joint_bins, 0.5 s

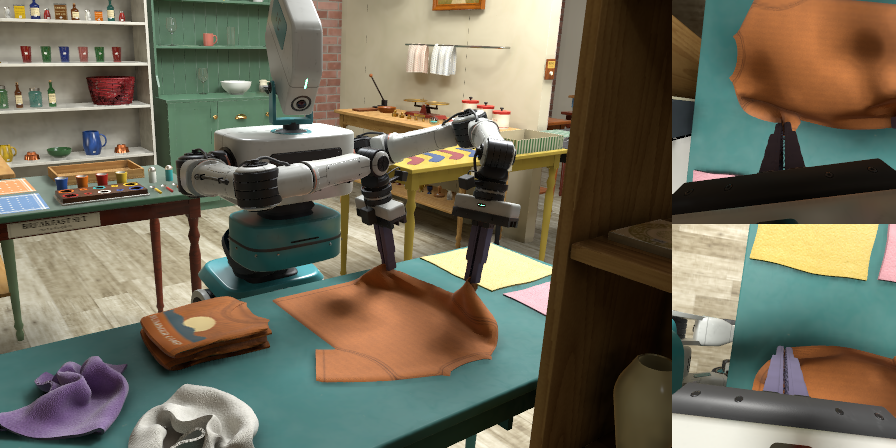R joints 96 4 -87 104 -86 79 11, 330 115 835, 1 24 -97, 100 -2 0, 3. L joints 112 31 -110 76 -62 76 -37, 562 150 873, 6 -22 -97, -97 -24 0, 4. Torso joints 212. Base. Camera 1392 -785 1350, -78 55 -29, 57 82 2

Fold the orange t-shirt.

120 165 137 162 122 111 125 3 132 89 131 96 137 150 102 3 128 128 128 128
